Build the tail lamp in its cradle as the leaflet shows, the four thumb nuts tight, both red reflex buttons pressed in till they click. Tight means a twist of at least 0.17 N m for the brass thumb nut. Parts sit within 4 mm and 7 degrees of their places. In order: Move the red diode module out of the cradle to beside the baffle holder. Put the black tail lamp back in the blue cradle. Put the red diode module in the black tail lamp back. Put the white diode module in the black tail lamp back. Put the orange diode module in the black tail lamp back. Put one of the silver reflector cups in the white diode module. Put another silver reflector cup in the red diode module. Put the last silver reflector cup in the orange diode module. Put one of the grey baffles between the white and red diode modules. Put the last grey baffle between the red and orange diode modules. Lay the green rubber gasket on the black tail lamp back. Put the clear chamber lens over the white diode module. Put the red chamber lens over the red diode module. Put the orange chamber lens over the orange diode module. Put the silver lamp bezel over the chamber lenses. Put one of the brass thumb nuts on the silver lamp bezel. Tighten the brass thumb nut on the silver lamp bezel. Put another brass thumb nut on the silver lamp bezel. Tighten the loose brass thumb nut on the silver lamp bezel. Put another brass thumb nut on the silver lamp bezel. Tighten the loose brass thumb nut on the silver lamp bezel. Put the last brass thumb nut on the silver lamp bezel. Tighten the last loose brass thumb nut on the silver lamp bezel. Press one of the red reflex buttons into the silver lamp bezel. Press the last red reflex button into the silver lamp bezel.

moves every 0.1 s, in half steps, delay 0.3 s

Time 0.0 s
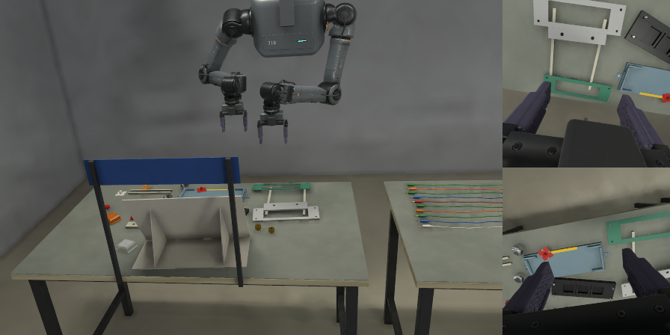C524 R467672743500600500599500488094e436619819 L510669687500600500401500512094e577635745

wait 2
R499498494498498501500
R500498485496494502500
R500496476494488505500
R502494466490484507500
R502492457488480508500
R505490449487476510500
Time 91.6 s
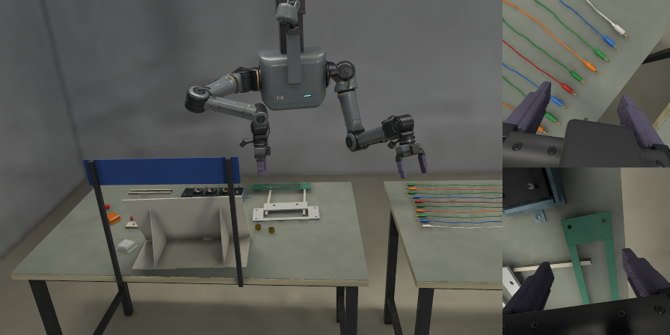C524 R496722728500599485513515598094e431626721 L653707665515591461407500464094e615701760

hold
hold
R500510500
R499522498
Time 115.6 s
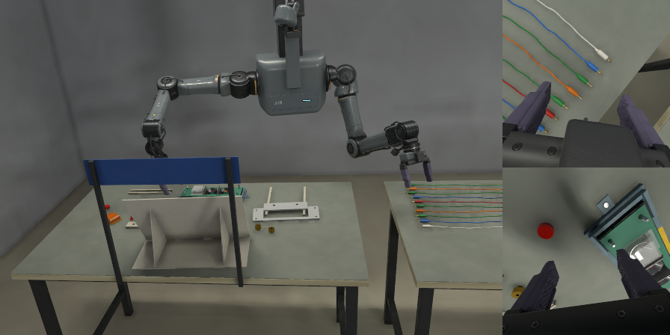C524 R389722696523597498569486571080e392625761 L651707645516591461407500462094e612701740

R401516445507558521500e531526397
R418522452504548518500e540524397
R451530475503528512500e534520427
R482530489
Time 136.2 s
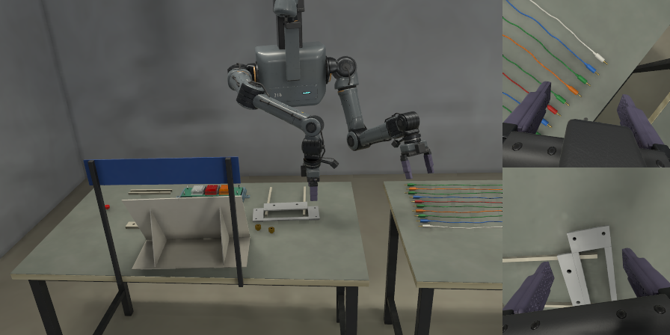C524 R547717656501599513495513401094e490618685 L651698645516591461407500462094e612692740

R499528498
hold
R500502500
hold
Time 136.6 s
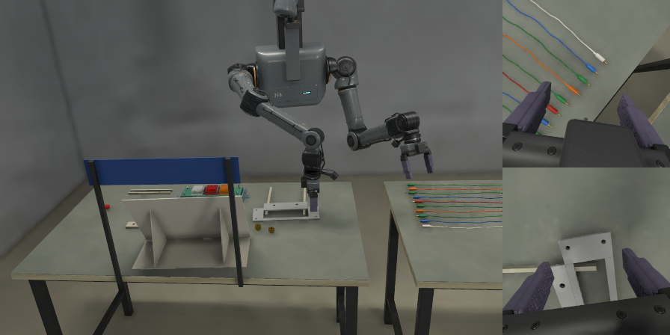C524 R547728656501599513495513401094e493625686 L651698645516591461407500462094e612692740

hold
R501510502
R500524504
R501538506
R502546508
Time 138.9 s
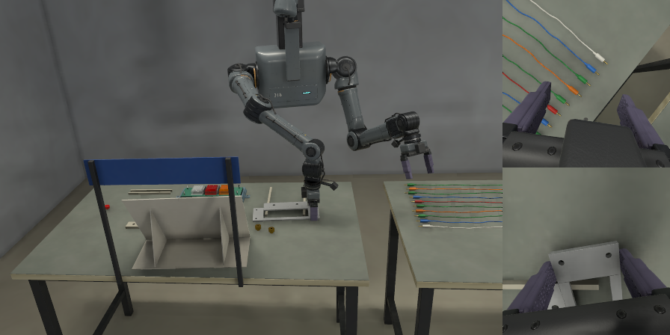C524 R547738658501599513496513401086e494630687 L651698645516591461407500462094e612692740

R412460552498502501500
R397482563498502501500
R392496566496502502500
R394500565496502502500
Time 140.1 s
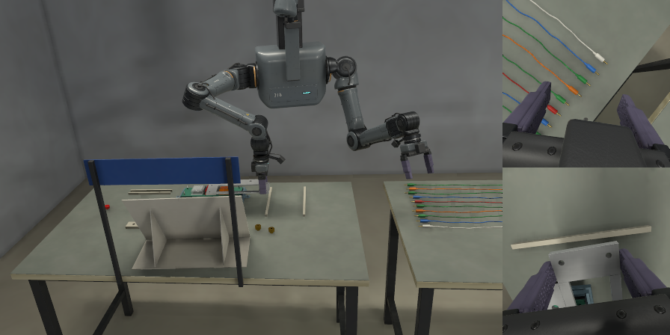C524 R491722692501600504492504400086e425615701 L651698645516591461407500462094e612692740

R415504551498502501500e425514604
R446514532e456514567
R478522515e485522529
R496516502
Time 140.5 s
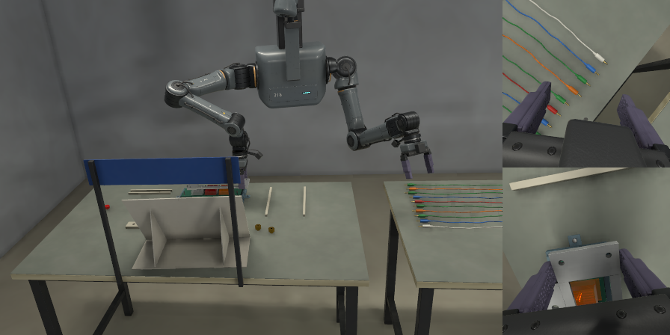C524 R469722706501600501490501401086e404617724 L651698645516591461407500462094e612691740

R499504498499502503500
hold
hold
hold
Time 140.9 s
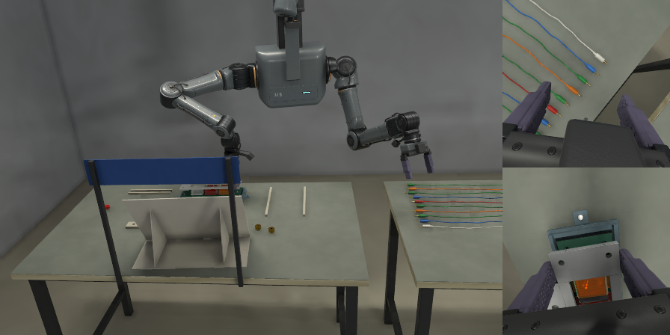C524 R464725709500600500490500401086e402620728 L652698645516591461407500462094e612691740

R501504502
R502508504
R501508502
R500506500
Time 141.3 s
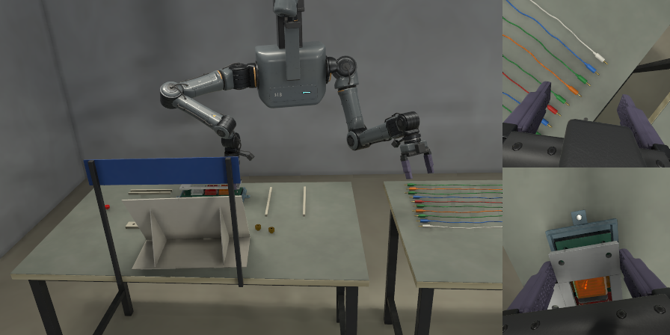C524 R464726709500600500489500401086e402620728 L651698645516591461407500462094e612691740

R500508500
R500508500
R498508501
R498506501
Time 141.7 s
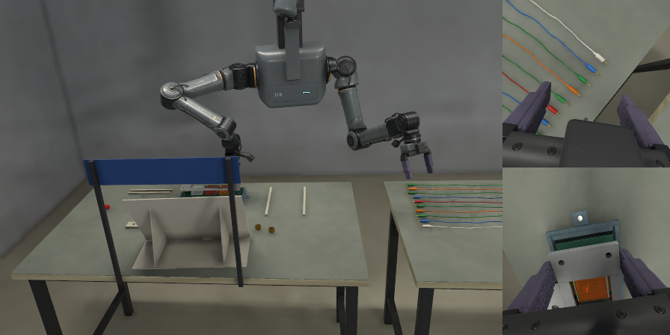C524 R464727709500600500489500401086e402621727 L651698645516591461407500462094e612691740

R500506500500502500500
R500506500
R500506500
R500506500
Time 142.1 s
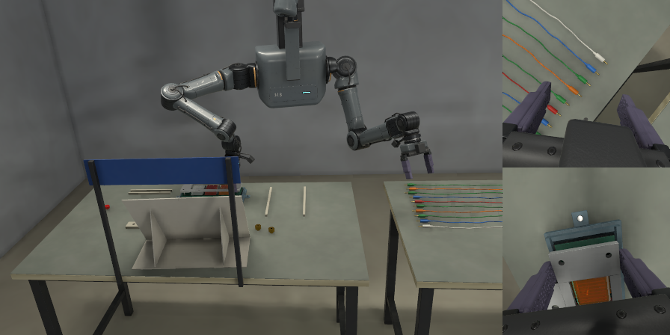C524 R464729709500600500489500401086e403622727 L651698645516591461407500462094e612691740

R500508500501498502500
R500508500
R500508500
R498508501500500500500
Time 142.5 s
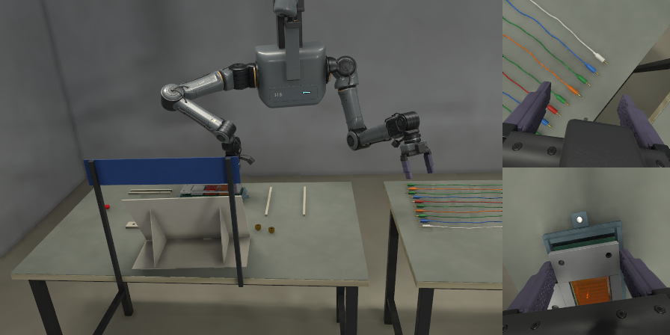C524 R464731709500600500489500401086e403623726 L651698645516591461407500462094e612691740

R498508501
R499506498
R499504498
hold
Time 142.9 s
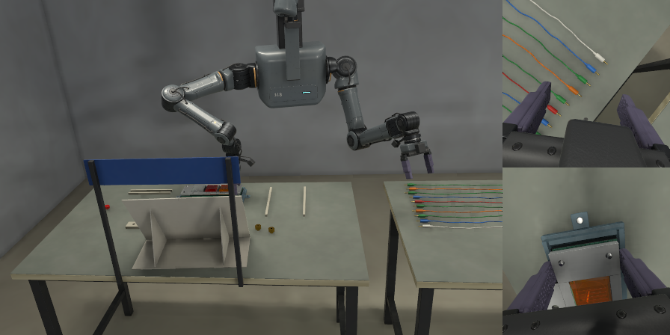C524 R464733709500600500489500401086e403624726 L651698645516591461407500462094e612691740

hold
R500500500500500500514
hold
hold
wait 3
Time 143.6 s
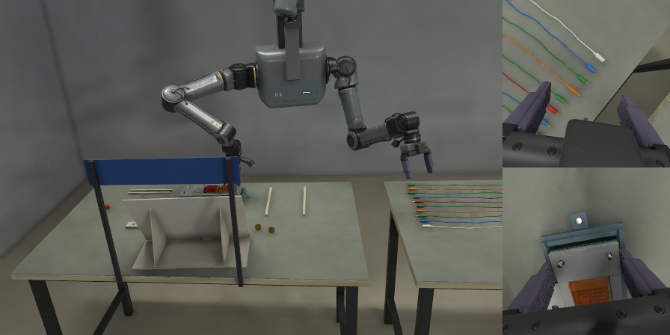C524 R464733709500600500489500401089e403624726 L651698645516591461407500462094e612691740

R500498500
R500484500
R501468497
R511452475
R525446449500500500460
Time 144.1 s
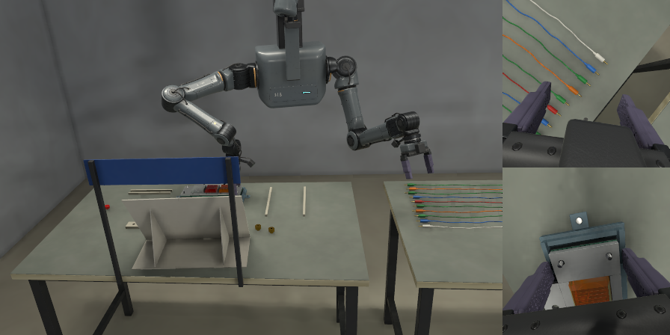C524 R464732709500600500489500401094e403623726 L651698645516591461407500462094e612691740

R541464417500500500460
R552490394500500500460e562488416
R556500383
R557500381500500500462
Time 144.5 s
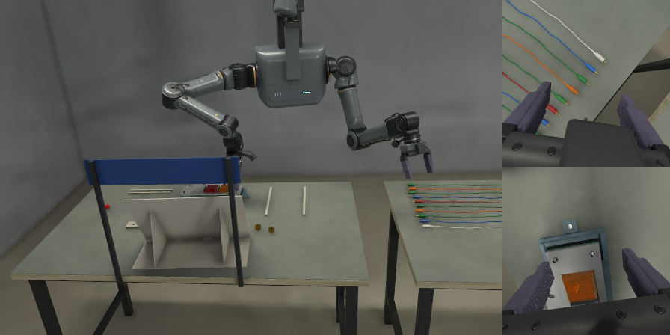C524 R469722698500600500489500401094e407620720 L651698645516591461407500462094e612691740

R556500383
R557500385
R556500383
R556500383e594502447
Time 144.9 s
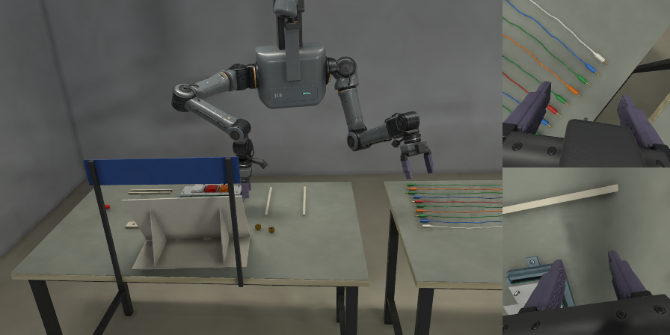C524 R481722672500600501489501401050e424619702 L651698645516591461407500462094e612692740

R556500383e605498451
R554502384e613504458
R547514398e613522467
R537528419
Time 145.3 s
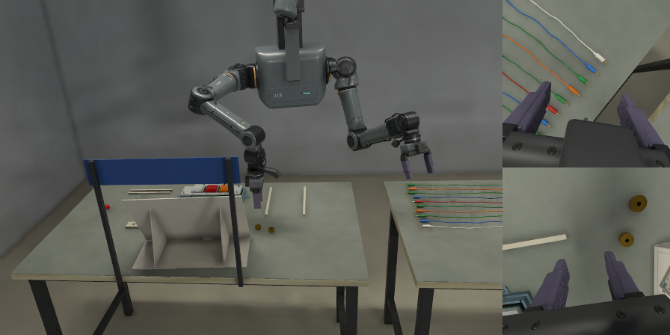C524 R494722646500600501489501401050e445619690 L651698645516591461407500462094e612692740

R520534453
R505534482
R496522497
hold
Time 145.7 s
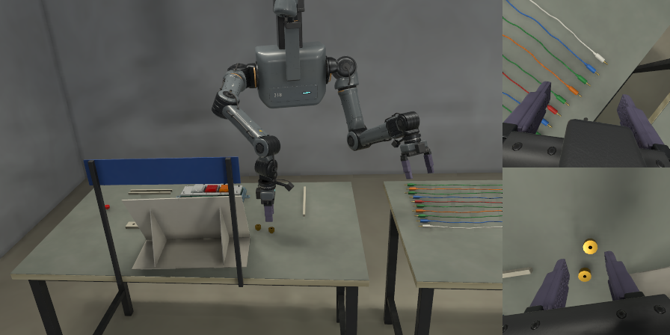C524 R503727628501600501489501401050e467625685 L652698645516591461407500462094e612692740

R497500499
hold
hold
R500500500
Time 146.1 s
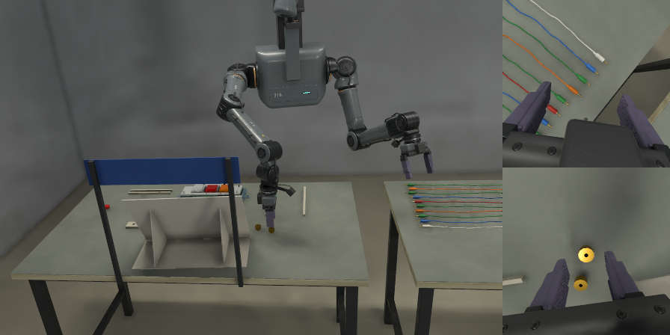C524 R502730628500600500489500401050e468627685 L651698645516591461407500462094e612692740

R500506500500500500486
R500514500
R501526502
R501538502
R501538502
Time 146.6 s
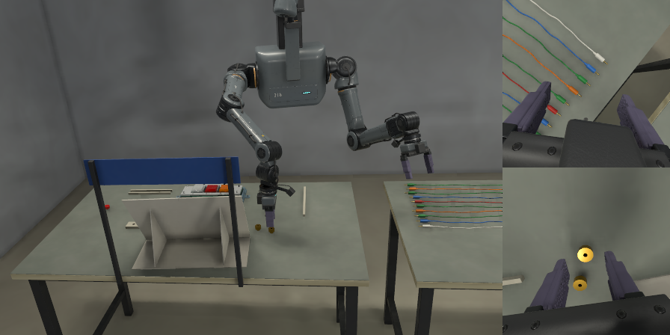C524 R502731628500600500489500401050e469628685 L651698645516591461407500462094e612692740

R501526502
R500514500
hold
hold
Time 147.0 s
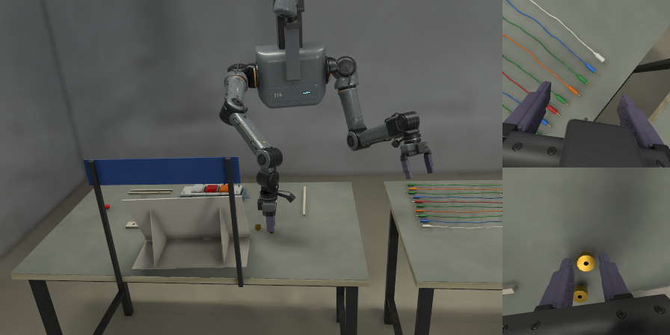C524 R502738629500600500489500401036e472633686 L651698645516591461407500462094e612692740

R500500500500500500479
hold
hold
hold
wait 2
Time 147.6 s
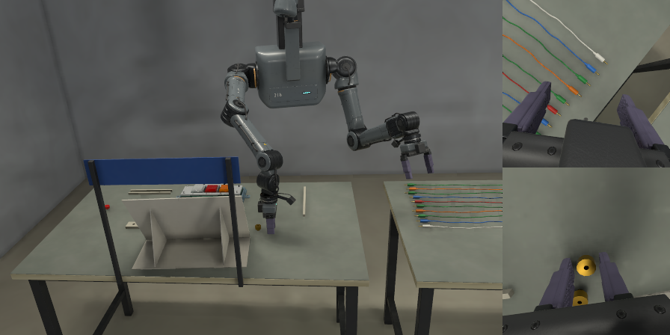C524 R502739628500600500489500401035e472633686 L651698645516591461407500462094e612692740

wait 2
R500486500
R500468500
R497440504
R491420518
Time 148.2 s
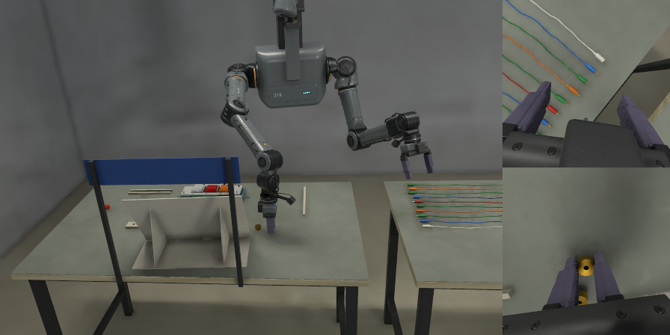C524 R502739629500600500489500401024e472632686 L651698645516591461407500462094e612692740

R478424552500496500500
R464448588503492501500e388466524
R454474610503490501500e387480533
R452492615502490499500e393490541
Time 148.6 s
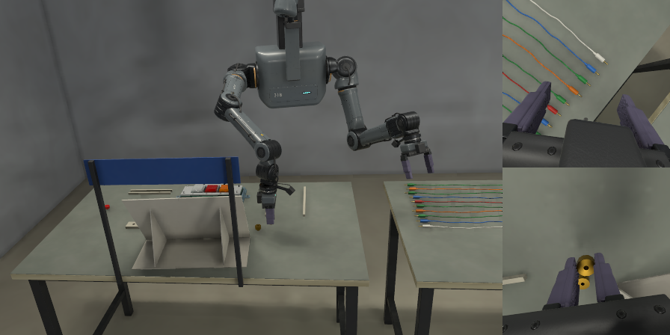C524 R501725631500600499489499401024e458622686 L652698645516591461407500462094e612692740

R455500616502490499500e406496544
R455502616502490499500
R453502617502490499500
R452502619502490499500
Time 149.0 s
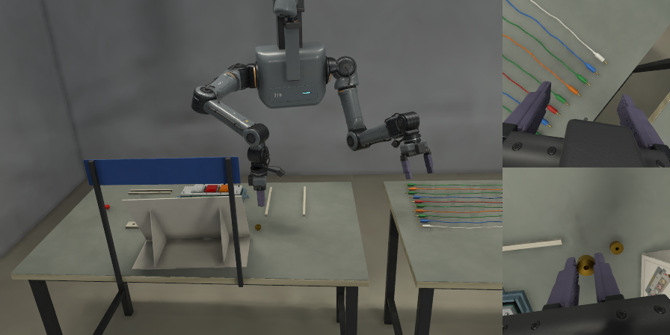C524 R491719655500600500497500400024e435619695 L651698645516591461407500462094e612692740

R453502617503490501500
R453500617501490502500
R454500614500490500500e438500566
R454502614502490499500
